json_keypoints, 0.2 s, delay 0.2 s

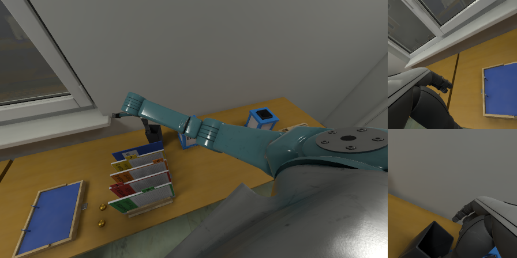R 625 -194 171, 0 0 -100, 74 -68 0, 54, tips 15 0 124, 15 96 125, 6 44 74. L 438 374 272, 0 0 -100, -95 -31 0, 96, tips 15 12 123, 21 -106 124, 4 -106 125. Base. Head -39 47. Camera 119 -50 654, 53 -43 -73, -63 -78 0
{"right": {"points": [625.2, -194.0, 290.7, 598.0, -169.0, 170.6, 652.9, -219.3, 170.8], "thumb": [15.4, 0.1, 124.2], "index": [15.4, 95.5, 125.3], "middle": [6.1, 43.6, 74.2]}, "left": {"points": [437.6, 374.0, 392.4, 382.4, 356.0, 272.4, 492.7, 392.0, 272.4], "thumb": [15.2, 12.0, 123.1], "index": [21.2, -105.6, 124.2], "middle": [4.1, -106.2, 125.3]}, "base": [0.0, 0.0, 0.000], "head": [-0.680, 0.821]}

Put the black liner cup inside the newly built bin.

{"right": {"points": [624.8, -193.2, 260.3, 598.4, -168.8, 140.3, 651.6, -217.5, 140.4], "thumb": [15.4, 1.1, 124.2], "index": [15.4, 92.6, 125.3], "middle": [5.9, 43.4, 74.8]}, "left": {"points": [437.4, 374.0, 392.9, 382.3, 356.0, 272.9, 492.6, 392.0, 272.9]}, "head": [-0.678, 0.821]}
